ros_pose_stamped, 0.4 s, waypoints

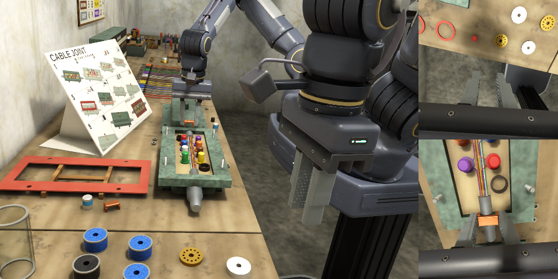R 404 -196 93, 0 0 -100, 99 -16 0, 30. L 392 434 216, -1 0 -100, 0 -100 0, 23. Base. Camera 601 730 427, -25 -89 -38, -97 24 9
right_pose: {position: {x: 0.4036, y: -0.1955, z: 0.0934}, orientation: {x: 0.763, y: 0.646, z: 0.000, w: 0.001}}
right_gripper: {position: 0.0299}
left_pose: {position: {x: 0.3919, y: 0.4345, z: 0.2161}, orientation: {x: -1.000, y: 0.000, z: 0.003, w: 0.000}}
left_gripper: {position: 0.0228}
base: {forward: 0.0000, left: 0.0000, turn_left: 0.000}

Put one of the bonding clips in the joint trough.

right_pose: {position: {x: 0.4004, y: -0.1843, z: 0.0808}, orientation: {x: 0.755, y: 0.656, z: -0.001, w: 0.001}}
right_gripper: {position: 0.0188}
left_pose: {position: {x: 0.3917, y: 0.4341, z: 0.2163}, orientation: {x: -1.000, y: 0.000, z: 0.003, w: 0.001}}
base: {forward: -0.0001, left: 0.0005, turn_left: 0.000}
